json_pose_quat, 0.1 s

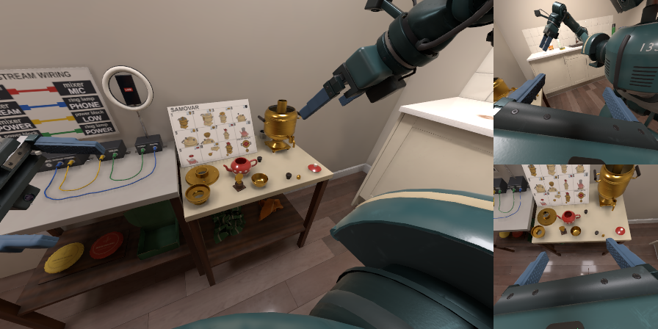R 303 -378 405, 68 -8 -73, -4 -100 7, 110. L 345 55 364, -50 -86 -7, -79 48 -38, 110. Base. Camera 103 -48 504, 68 -44 -58, -55 -84 0
{"right": {"position": [0.303, -0.378, 0.405], "rotation": [0.042, 0.931, -0.007, 0.363], "gripper": 0.110}, "left": {"position": [0.345, 0.055, 0.364], "rotation": [0.512, 0.235, -0.692, 0.451], "gripper": 0.110}, "base": [0.000, 0.000, 0.000]}

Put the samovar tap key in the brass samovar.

{"right": {"position": [0.360, -0.377, 0.375], "rotation": [0.038, 0.926, 0.025, 0.374]}}
